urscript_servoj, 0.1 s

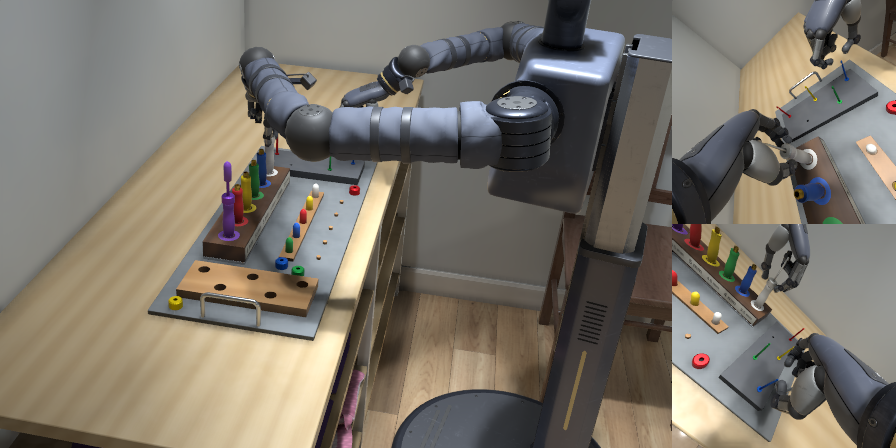R joints 64 64 -75 125 -134 56 -133, 503 -193 103, 12 5 -99, 92 38 12, 12, tips 18 28 106, 17 67 108, 6 43 74, -10 40 66, -22 39 59. L joints 83 17 -81 66 95 -59 -28, 633 -17 138, 4 2 -100, -30 95 1, 25, tips 15 -27 124, 24 -67 125, 7 -67 125, -10 -41 65, -22 -39 59. Torso joints 677. Base. Camera -101 1437 854, 31 -81 -50, -92 -39 5
servoj([1.1159, 1.1213, -1.3073, 2.1840, -2.3471, 0.9698, -2.3268]) # right
rq_move(222) # right
set_thumb([0.018, 0.028, 0.106]) # right
set_index([0.017, 0.067, 0.108]) # right
set_middle([0.006, 0.043, 0.074]) # right
set_ring([-0.010, 0.040, 0.066]) # right
set_little([-0.022, 0.039, 0.059]) # right
servoj([1.4455, 0.2941, -1.4185, 1.1550, 1.6655, -1.0353, -0.4962]) # left
rq_move(188) # left
set_thumb([0.015, -0.027, 0.124]) # left
set_index([0.024, -0.067, 0.125]) # left
set_middle([0.007, -0.067, 0.125]) # left
set_ring([-0.010, -0.041, 0.065]) # left
set_little([-0.022, -0.039, 0.059]) # left
set_torso([0.677])
set_base([0.000, 0.000, 0.0000])

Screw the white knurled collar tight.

servoj([1.1199, 1.1213, -1.3057, 2.1847, -2.3421, 0.9738, -2.3285]) # right
rq_move(221) # right
set_thumb([0.018, 0.027, 0.106]) # right
set_index([0.017, 0.066, 0.108]) # right
set_middle([0.006, 0.044, 0.074]) # right
set_little([-0.021, 0.039, 0.059]) # right
servoj([1.5000, 0.3389, -1.5236, 1.3215, 1.4207, -0.9353, 0.0769]) # left
set_thumb([0.016, -0.027, 0.124]) # left
set_index([0.024, -0.066, 0.125]) # left
set_ring([-0.010, -0.040, 0.065]) # left
set_torso([0.675])
set_base([0.000, 0.000, -0.0002])
